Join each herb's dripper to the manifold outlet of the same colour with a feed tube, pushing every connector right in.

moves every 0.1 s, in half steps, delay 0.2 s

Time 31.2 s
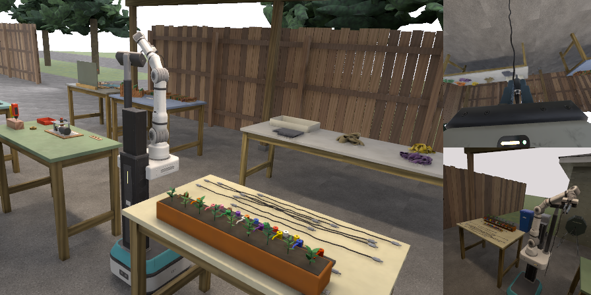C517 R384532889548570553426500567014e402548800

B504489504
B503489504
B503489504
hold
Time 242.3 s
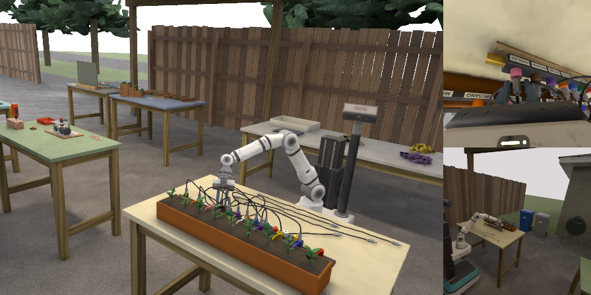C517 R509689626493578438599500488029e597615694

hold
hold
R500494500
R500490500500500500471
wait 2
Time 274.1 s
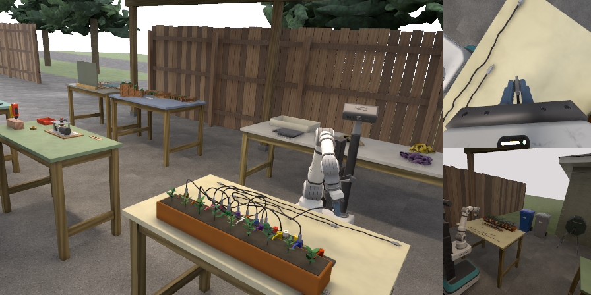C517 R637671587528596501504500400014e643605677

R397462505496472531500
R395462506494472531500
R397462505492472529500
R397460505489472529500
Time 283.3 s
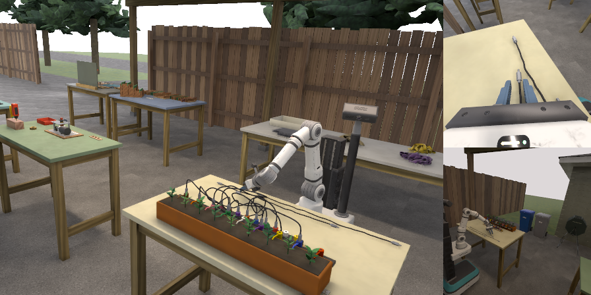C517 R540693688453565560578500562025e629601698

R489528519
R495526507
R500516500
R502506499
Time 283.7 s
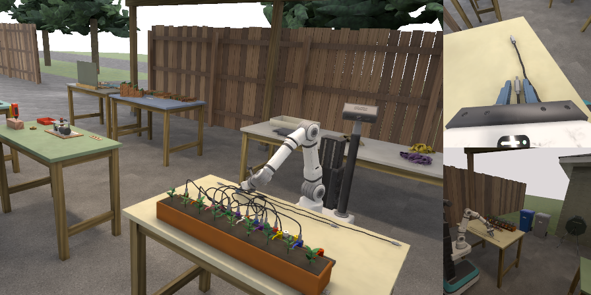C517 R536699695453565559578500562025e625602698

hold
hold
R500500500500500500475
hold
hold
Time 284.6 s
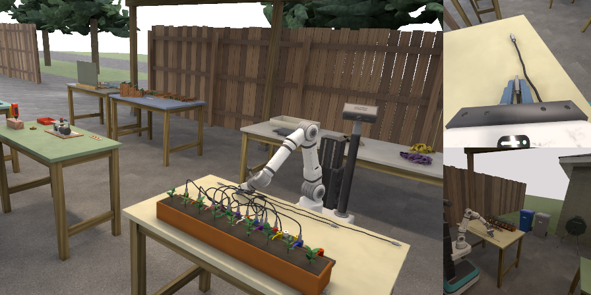C517 R536701695453565560578500562014e624602697

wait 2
R502480499498504497500
R503456500492508493500
R503428500488512491500
R506414498485514491500
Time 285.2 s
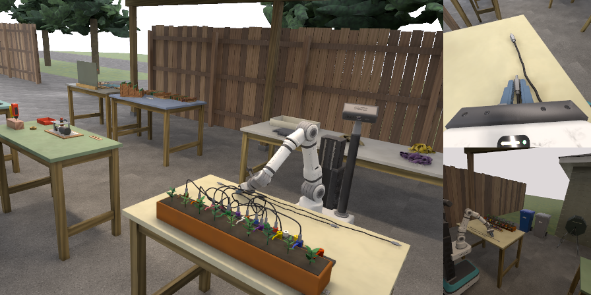C517 R536700695454565560579500562014e625602698

R516410475483516488500
R528414452479518486500
R536430426479520486500
R542444411477520487500
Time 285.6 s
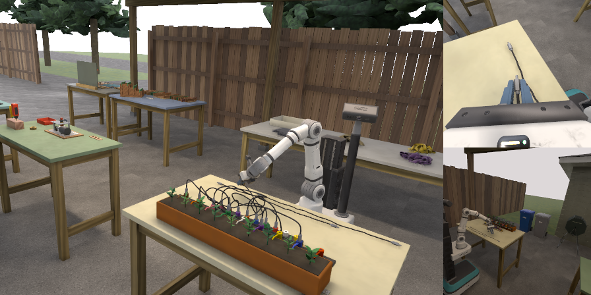C517 R537684693464574557584500554014e631600702

R547456402479520489500
R548460399479518489500
R548464396478518492500
R547468394478518492500
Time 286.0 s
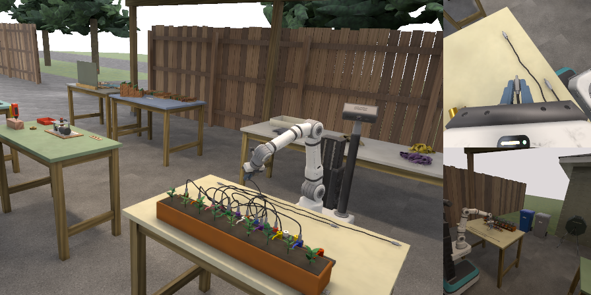C517 R545671677477585548591500542014e632600701

R549470395478518492500
R549472395478518492500
R548476393477518493500
R549476390475520494500
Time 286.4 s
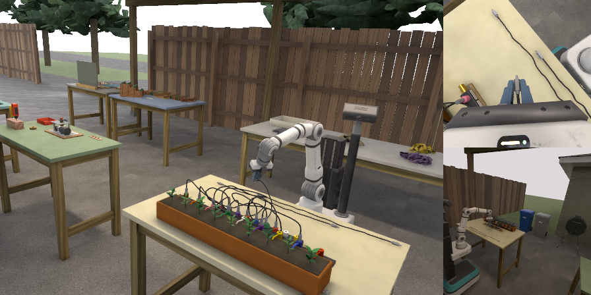C517 R555664656488592538595500531014e631601696

R549478390476520496500
R547480389476518496500
R546482390476518496500
R546482390476518496500
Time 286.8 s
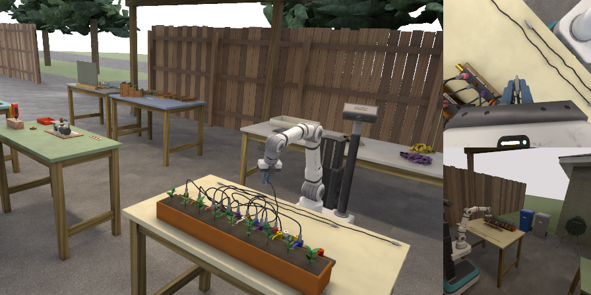C517 R565659634495597524598500519014e629602690

R546480390478520497500
R547480389476520499500
R544478388474518500500
R546478390474518500500
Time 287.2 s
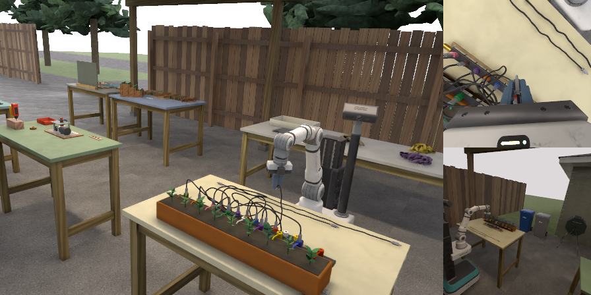C517 R574655613500600509600500507014e628605683

R544478388476518501500
R544480388476518501500
R544480388476518501500
R544482391477518503500
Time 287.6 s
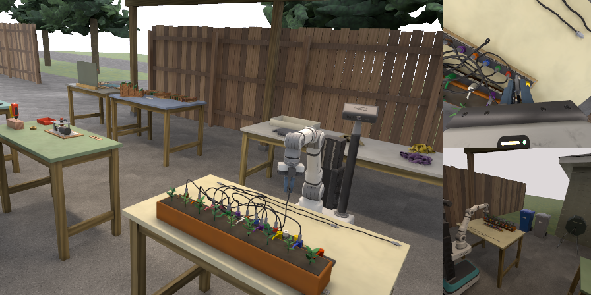C517 R583650591500600493600500494014e629608674

R543482390475518504500
R543486390475518504500
R543488390475518504500
R544492388477518506500
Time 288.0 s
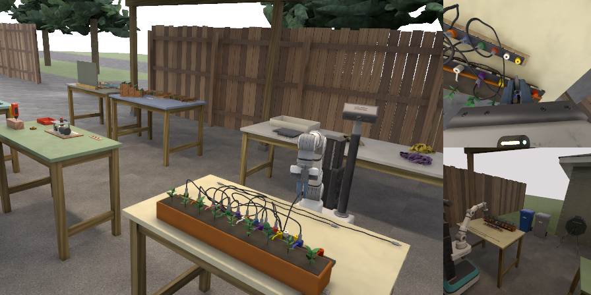C517 R592646568496597478598500482014e630613664

R542496388475518507500
R540504389476518509500
R533518393475520510500
R524538402473520511500
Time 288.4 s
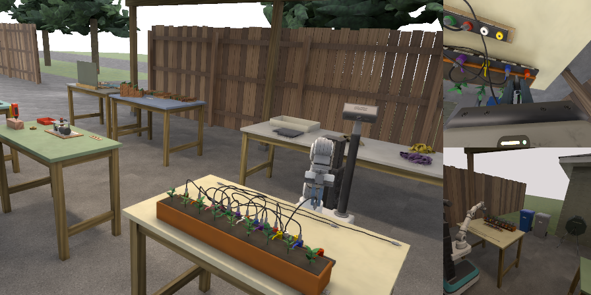C517 R601645546489592464595500469014e633621652

R507560428475520510500
R493574455479516509500
R485576474483514508500
R486566483486510508500
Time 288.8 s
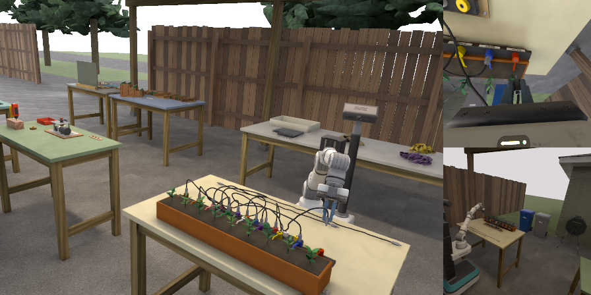C517 R606652527477584451590500456014e637627644

R490552487489508506500
R493540491494506505500
R495522497497504502500
hold
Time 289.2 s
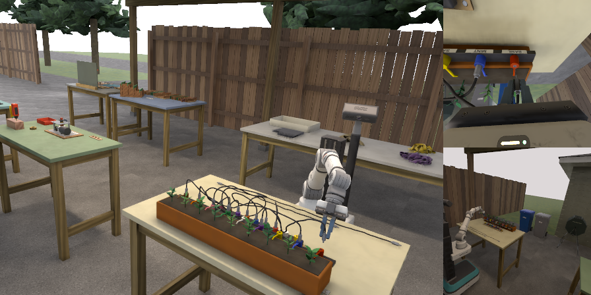C517 R603665523468577445586500449014e639625646

hold
hold
hold
R498504504
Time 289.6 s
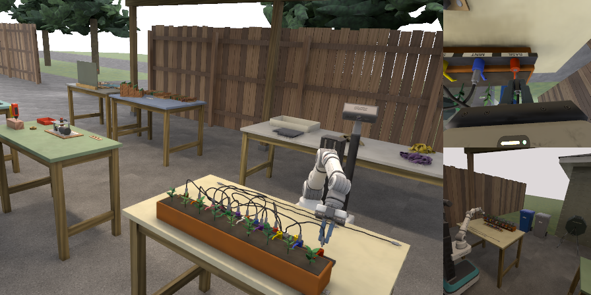C517 R603668522466576445585500448014e639624646

R497508505
R498510504
R498508501
R500512500
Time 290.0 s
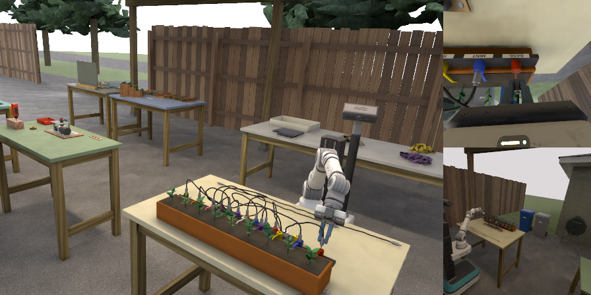C517 R602669523466576445585500448014e639624647

R500512500
R501514502
R501516502
R500520500
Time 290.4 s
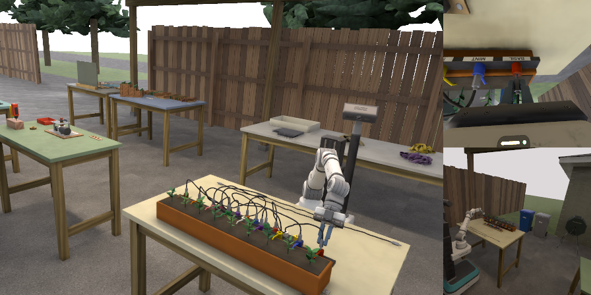C517 R602672523466576445585500448014e639624647

R500528500504500499500
R499532498506500498500
R497526500
R497522500505500496500
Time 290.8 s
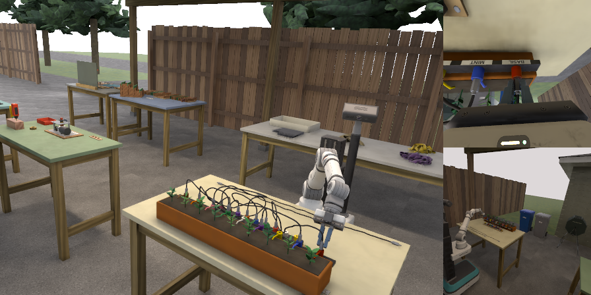C517 R602674523466576444585500448014e639624647

R497518500
R497512500504500499500
R498504501503500500500
R498500501501500502500
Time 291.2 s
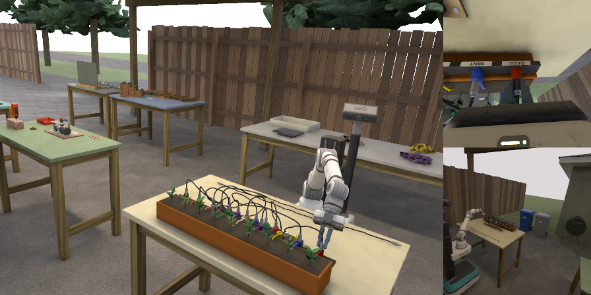C517 R602675523467577445586499448014e639624646

R498496501
hold
hold
R498496501498502501511
